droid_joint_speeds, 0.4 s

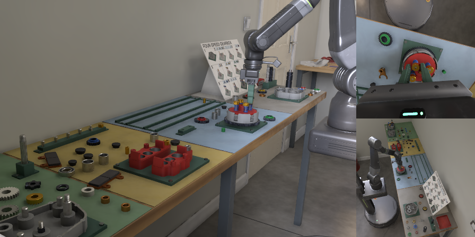R joints -37 25 108 0 47 -162, 390 168 951, 0 1 -100, -31 95 1, 26. Torso joints 465. Base. Camera -148 1552 1283, 51 -82 -27, -84 -53 3

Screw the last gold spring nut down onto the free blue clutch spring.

[0.00, -0.01, 0.00, 0.00, 0.01, -0.13, 1.00, 0.000, 0.000, 0.000, 0.000]
